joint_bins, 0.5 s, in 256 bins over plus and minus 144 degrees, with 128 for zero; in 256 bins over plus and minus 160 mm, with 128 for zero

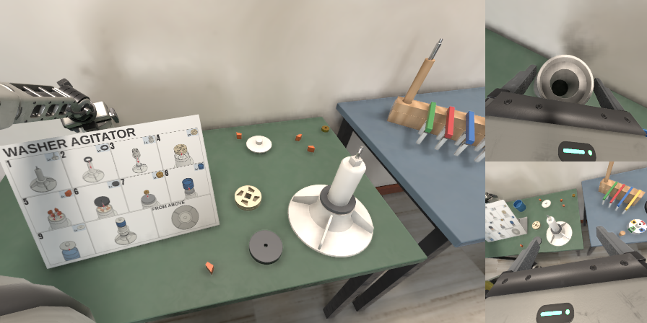R joints 49 62 2 116 -85 96 2, 420 -291 491, 59 49 -64, 64 -77 0, 110. L joints 77 61 -120 40 -96 24 49, 509 715 123, 44 51 -74, 76 -65 0, 108. Torso joints 407. Base. Head 23 45. Camera 115 32 583, 65 28 -71, 40 -92 0

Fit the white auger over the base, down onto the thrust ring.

128 128 128 128 128 128 128 255 129 129 128 129 127 128 129 191 128 128 128 128 128 128
